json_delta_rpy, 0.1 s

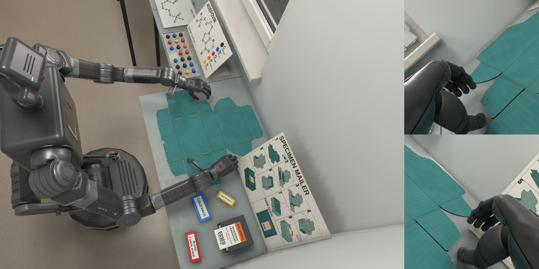R 650 -222 29, 44 16 -88, 83 30 47, 44, tips 15 18 124, 21 76 125, 4 77 125, -12 77 122, -27 79 109. L 652 157 28, 44 -17 -88, -83 31 -47, 44, tips 15 -18 124, 21 -76 125, 4 -76 125, -12 -77 122, -27 -79 109. Base. Camera 308 -534 1200, 21 37 -90, 95 -30 10

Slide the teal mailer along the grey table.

{"right": {"position": {"x": -5.3, "y": 2.8, "z": -1.0}}, "left": {"position": {"x": -4.4, "y": -2.8, "z": 0.0}, "grip": 0.46}}
